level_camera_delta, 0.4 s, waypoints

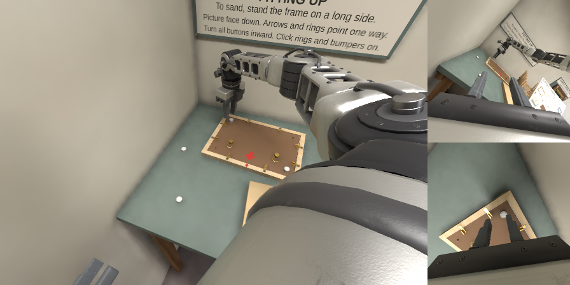R 64 473 622, 2 100 -2, 69 0 73, 32. L -191 387 71, 37 0 93, 78 -55 -31, 49. Base. Head -47 46. Camera 539, 0 72 70, 100 0 0

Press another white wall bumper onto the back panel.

R387496399500536497500 L500500500 B500500500
